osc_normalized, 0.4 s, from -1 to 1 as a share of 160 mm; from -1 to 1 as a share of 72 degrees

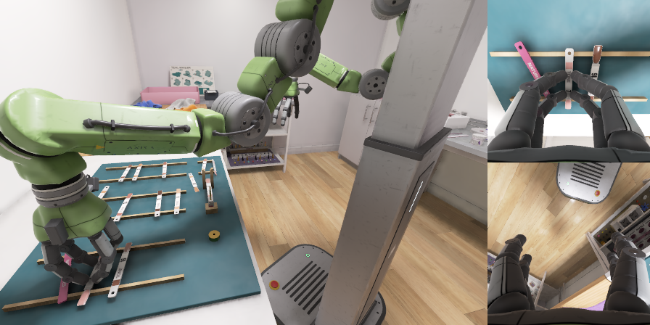R 332 -71 136, 0 0 -100, -28 96 0, 126, tips 18 -74 147, 18 74 147, -18 74 147, -18 -74 147. L 124 683 33, 0 0 -100, -49 -87 0, 4, tips 19 10 147, 18 -10 147, -18 -10 147, -18 10 147. Base. Camera -244 660 370, 68 -59 -44, -65 -76 2

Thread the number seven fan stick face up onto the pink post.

[0.000, 0.000, 0.000, 0.000, 0.000, 0.000, -1.00, 0.000, 0.000, 0.000, 0.000, 0.000, 0.000, 0.000, 0.000, 0.000, 0.000, 0.000, 0.000, 0.000, 0.003, 0.014, 0.000, 0.000, 0.000, 1.00, 0.000, -0.048, -0.022, 0.000, 0.062, -0.030, 0.000, 0.063, -0.032, 0.000, -0.064, -0.030, 0.000, 0.000, 0.000]
